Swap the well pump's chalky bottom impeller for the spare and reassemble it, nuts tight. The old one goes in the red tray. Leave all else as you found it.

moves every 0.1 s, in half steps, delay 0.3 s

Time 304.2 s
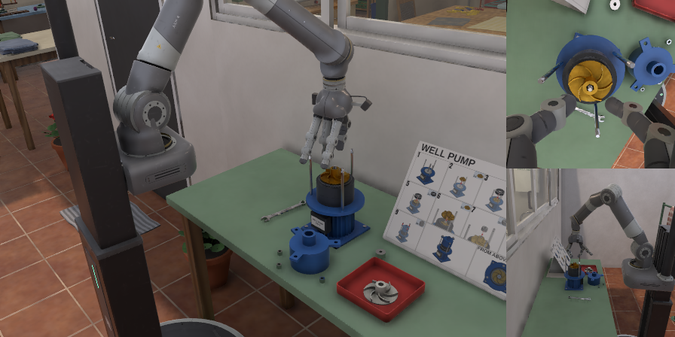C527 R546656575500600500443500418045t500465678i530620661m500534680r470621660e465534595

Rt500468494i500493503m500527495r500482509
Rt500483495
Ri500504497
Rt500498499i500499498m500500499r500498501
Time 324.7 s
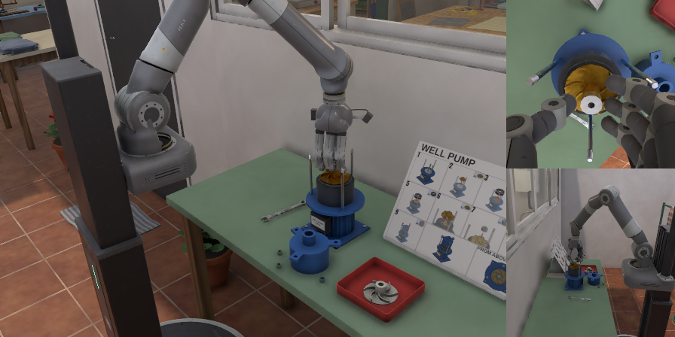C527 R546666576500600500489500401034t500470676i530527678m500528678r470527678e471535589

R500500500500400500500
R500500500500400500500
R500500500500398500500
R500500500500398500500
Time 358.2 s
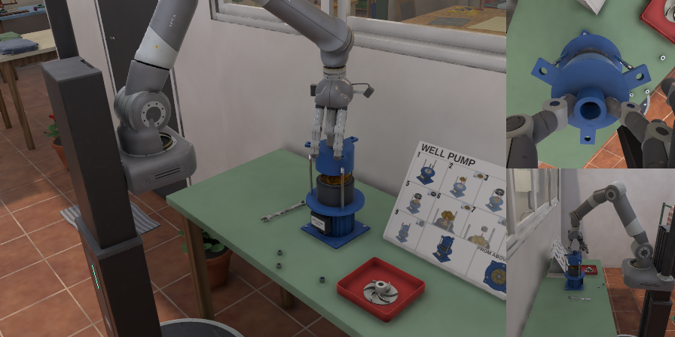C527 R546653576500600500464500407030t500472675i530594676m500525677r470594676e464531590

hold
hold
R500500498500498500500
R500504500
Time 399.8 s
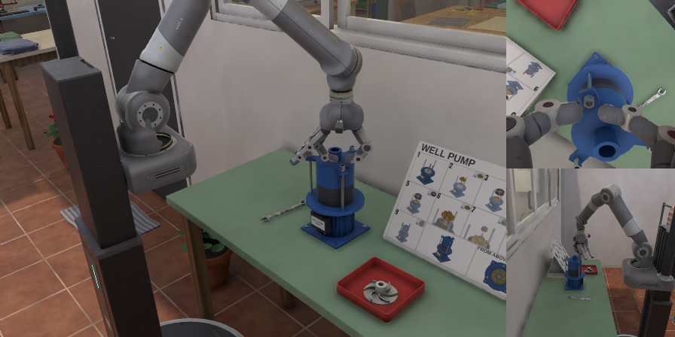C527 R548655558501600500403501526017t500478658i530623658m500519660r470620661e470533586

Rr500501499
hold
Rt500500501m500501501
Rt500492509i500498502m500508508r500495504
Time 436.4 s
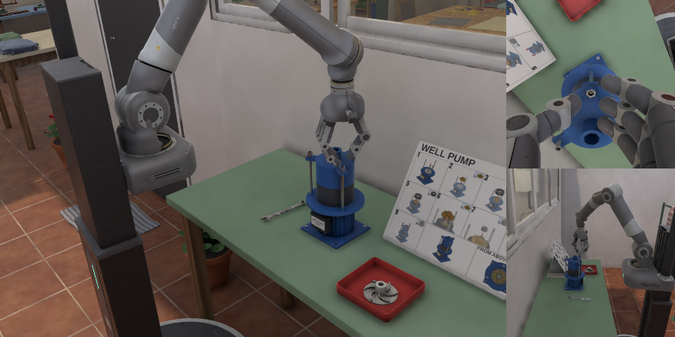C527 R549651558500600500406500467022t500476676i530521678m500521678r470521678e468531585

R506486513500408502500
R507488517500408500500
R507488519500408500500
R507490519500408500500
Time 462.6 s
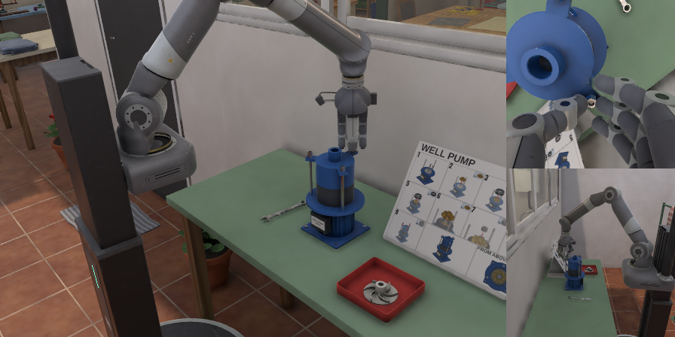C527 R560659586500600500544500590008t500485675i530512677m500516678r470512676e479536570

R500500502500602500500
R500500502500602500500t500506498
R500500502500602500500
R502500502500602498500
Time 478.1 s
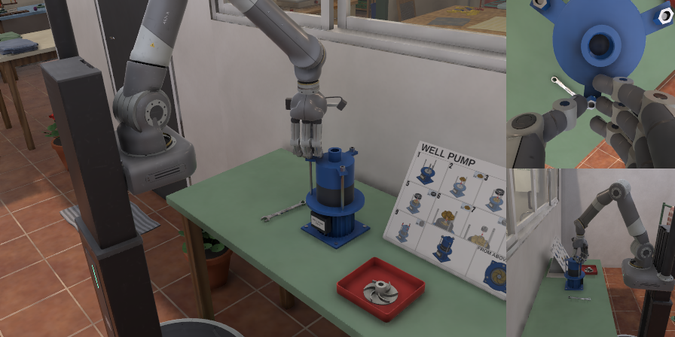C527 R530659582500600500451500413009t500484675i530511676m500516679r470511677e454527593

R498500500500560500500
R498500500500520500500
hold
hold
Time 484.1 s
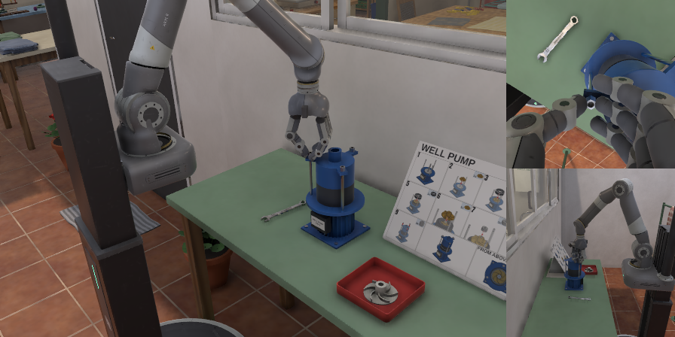C527 R529659582500600500589500455009t500484675i530511677m500516679r470511677e455525583

R500500500500604498500
R500500500500604498500
R500500498500604500500
R500500498500604500500
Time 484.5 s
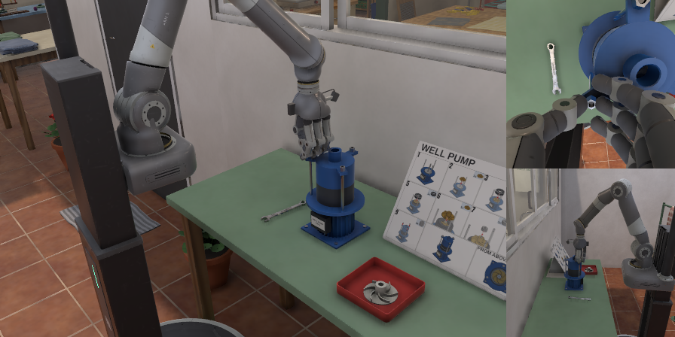C527 R529659582500600500520500402009t500484675i530509677m500516679r470511677e454526588

R500500500500604500500
R498500500500604500500
R498500500500604500500
R498500500500596500500
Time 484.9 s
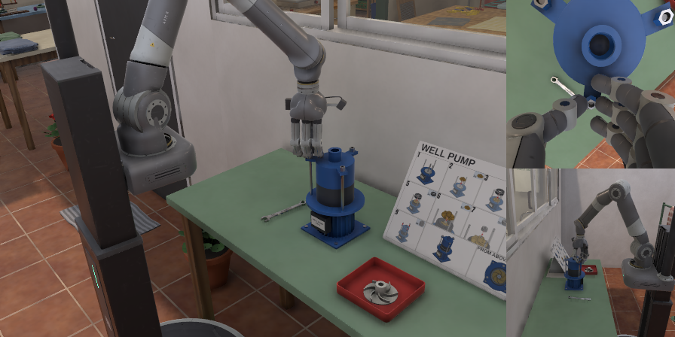C527 R530659582500600500443500418009t500484675i530509677m500516679r470511677e454528595

R498500500500560500500
hold
Rt500506498m500492497r500499500
hold
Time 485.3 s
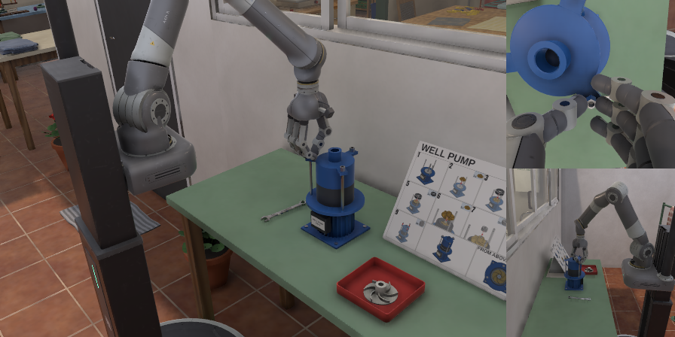C527 R530659582501600500408500460009t500484675i530509677m500516679r470511677e453531603

Rt500505499m500494498
Rt500502499m500498499r500501500
R500500500500494500500t500499500i500501500m500501500
R500498500500482500500t500498500i500503500m500503500r500503500
R498494500500466500500t500497500i500504500m500504500r500504500
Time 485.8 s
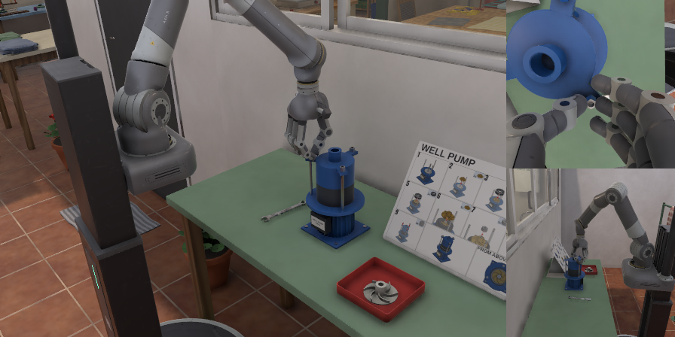C527 R530659582500600500408500461009t500483676i530509677m500516679r470511677e453531603

R498492500500438500500t500496500i500505500m500504500r500505500
R500492500500410500500i500503500
R502494500500398500500t500498500i500505501m500501500r500504501
R502496500500396500500i500505501m500500499r500503501
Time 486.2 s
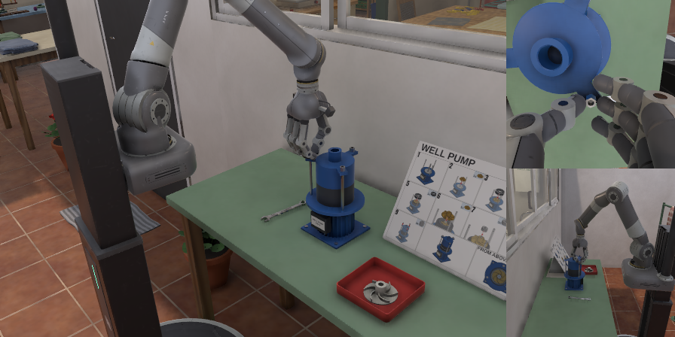C527 R529658582500600500422500437015t500481676i530513677m500519679r470514677e452529599

R500498500500396500500m500499499r500503501
R500500500500396500500
R500500500500396500500
R500500500500398500500t500499500i500501500
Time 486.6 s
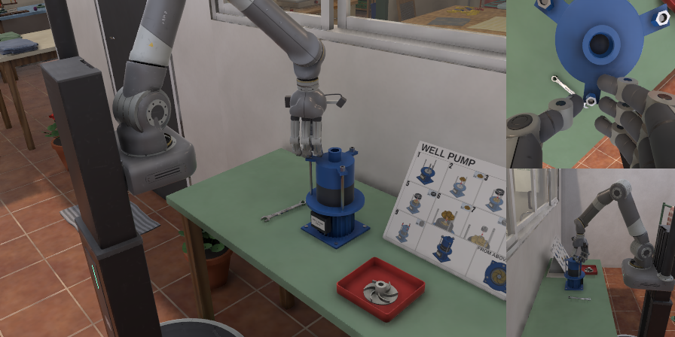C527 R529657582500600500490500400018t500479676i530518678m500520678r470518678e453526590

R500500500500398500500
R502502502500396502500
R502502500498396502500
R500498500500396500500
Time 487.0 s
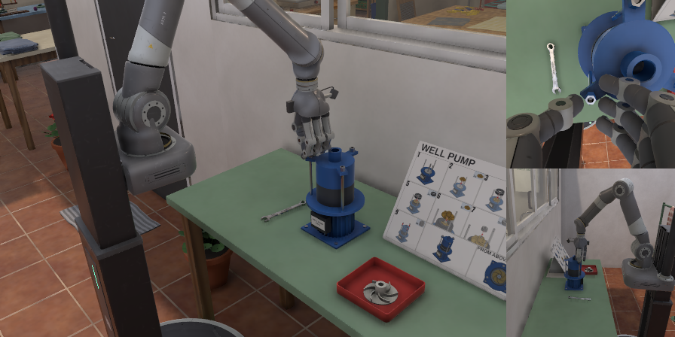C527 R529657582501600500571500430018t500478676i530519678m500520678r470519678e453524584

R498498500500396500500
R500500500500396500500
R500500500500396500500
R500500500500396500500
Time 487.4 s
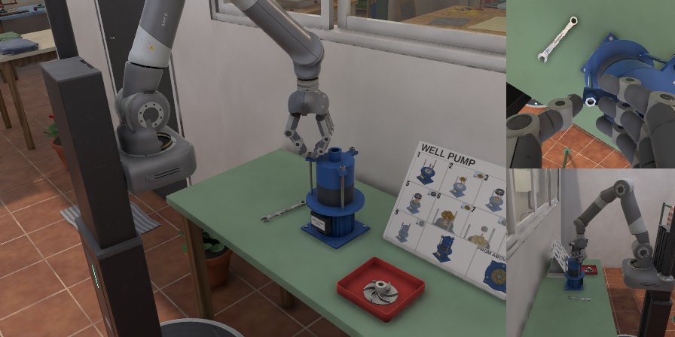C527 R529657582500600500600500493018t500478676i530519678m500520678r470519678e454524580

R500502500500396502500
R500500500500396502500
R500500500500396500500
R500500500500396500500
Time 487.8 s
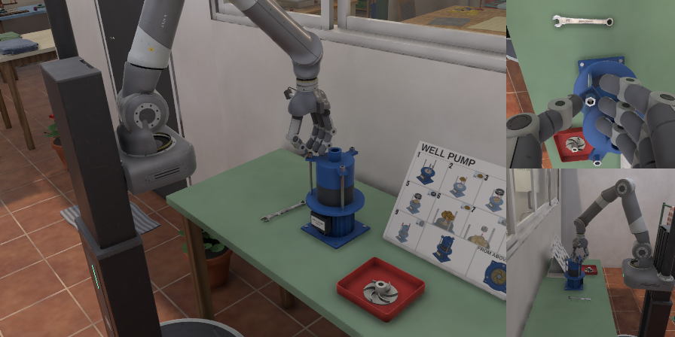C527 R529657582500600500568500574019t500478676i530519678m500520678r470519678e455523576

R500500500500396500500
R500500500500396500500
R500502500500398500500
R500504498500398500500
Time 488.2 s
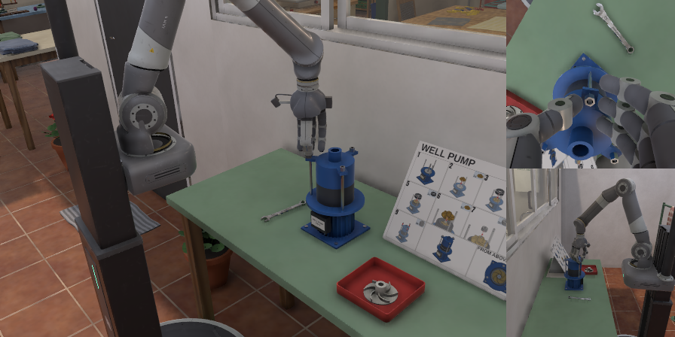C527 R529657582500600500504500600019t500478676i530519678m500520678r470519678e456523572

R500508500500396500500
R500508500500402500500
R500506500500440500500
hold
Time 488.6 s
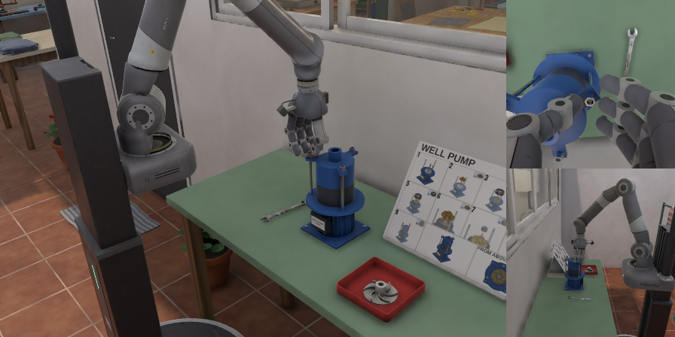C527 R529658582500600500432500573019t500478676i530519678m500520678r470519678e457524569

R500500500
hold
Rt500504500i500497500m500496500r500497500
Rt500505500i500496500m500495500r500496500
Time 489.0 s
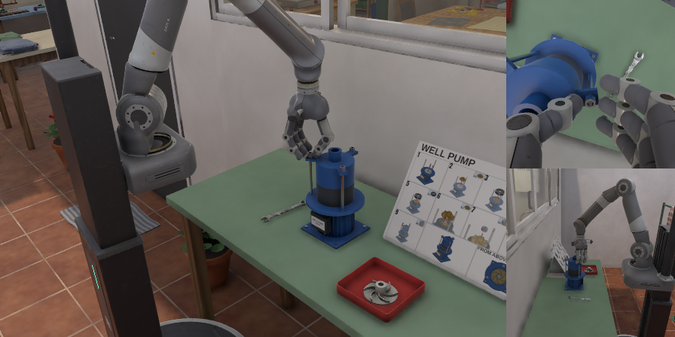C527 R529659582500600500415500553018t500478676i530519678m500520678r470519678e457524568

R500500500500504500500t500505500m500495500r500496500
R500500500500512500500t500505500i500496500m500495500r500496500
R500500500500526500500t500501499i500501500m500499499r500501500
R500500500500558500500t500504498i500500499m500498499r500500499
R500500500500588500500t500506497i500499499m500497498r500499499
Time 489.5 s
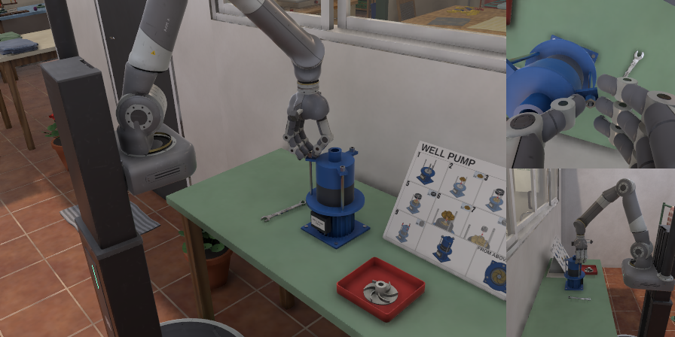C527 R529659582500600500417500556010t500482676i530515678m500516678r470515678e457524568

R500500500500602500500t500507497i500498499e495500523
R498500500500604500500i500498500m500496499r500498500
R498500502500604500500
R498498502500606500500m500495499
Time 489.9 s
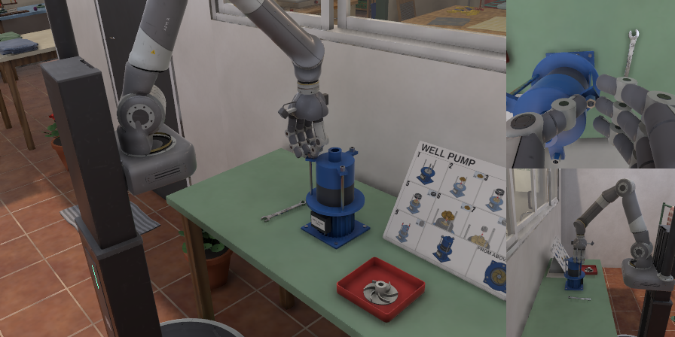C527 R530659582500600500463500593009t500483675i530515677m500516678r470514677e457524571

R500498502500606500500i500499500r500499500
R500500502500604500500m500495498
R500500502500604500500m500495498
R500500502500604500500i500499500r500499500
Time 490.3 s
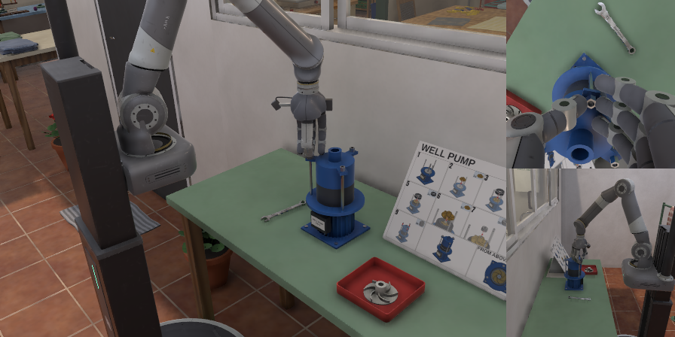C527 R529659582500600500550500586009t500484675i530513677m500516678r470513677e456524575

R500500502500604500500
R500500502500606500500t500506498
R502500500500606500500m500494498r500501500
R502500500500604500500
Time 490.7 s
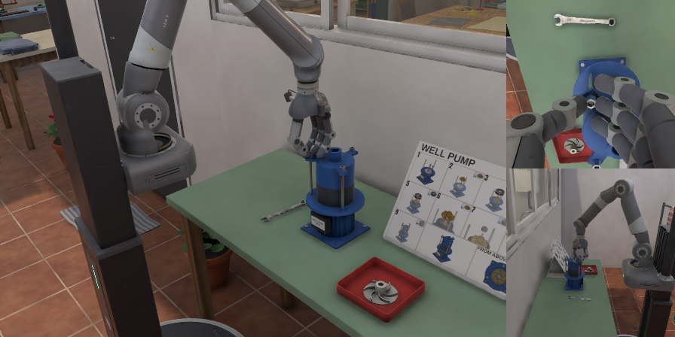C527 R529659582500600500594500534009t500484675i530513677m500516678r470511677e456524579

R500500500500604500500
R500500500500604500500
R500500500500604500500
R500500498500604498500e494506531
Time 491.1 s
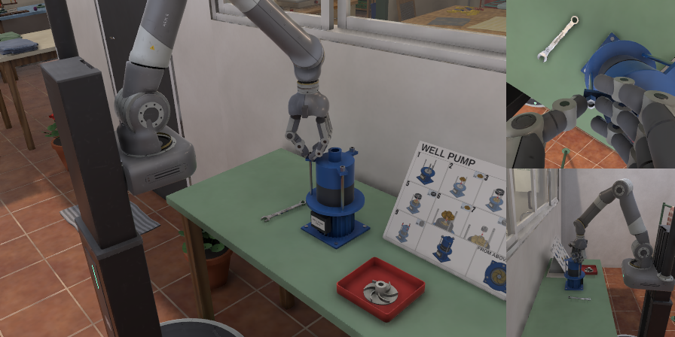C527 R529659582500600500585500447008t500484675i530512677m500516678r470512677e455525583

R500500498500604498500
R500500500500606500500m500493497
R500500498500606500500m500492497r500499500
R500500498500604500500
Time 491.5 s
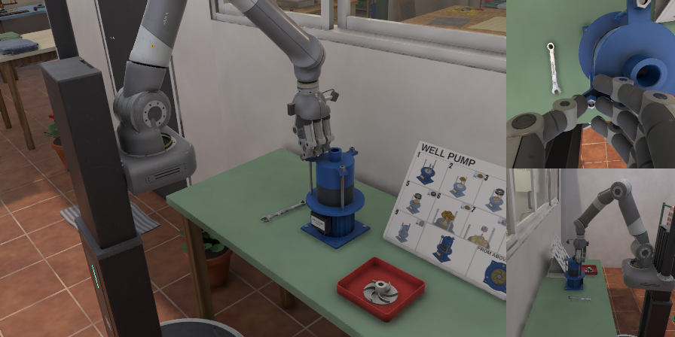C527 R529659582500600500531500405008t500485675i530510676m500516678r470512677e454526589

R498500500500604500500m500493498
R498500500500604500500
R498500500500604500500
R498500500500598500500
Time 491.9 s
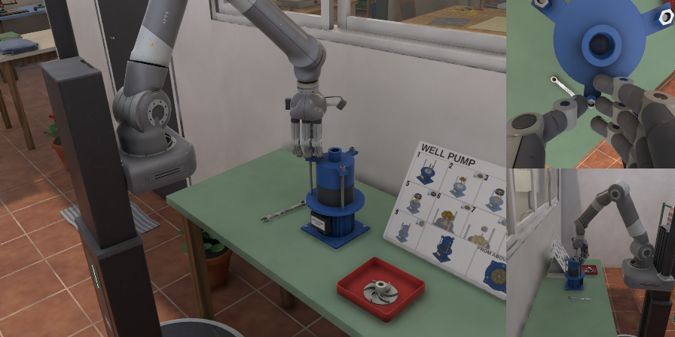C527 R530659582500600500452500412008t500484675i530512677m500516678r470511677e453528597

R498500500500560500500
Rm500493497
R498500500500502502500
hold
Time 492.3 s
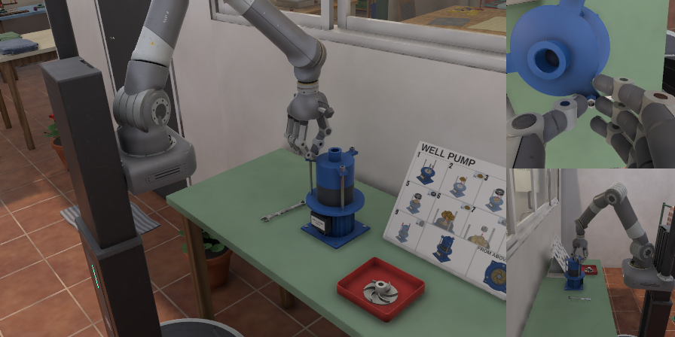C527 R530659582501600500408501461008t500484675i530512677m500516679r470511677e453532606

hold
R498500500500496500500t500504499m500495498
R498500500500492500500t500501500m500498500
R498498502500482500500t500499500i500501500m500501500r500501500
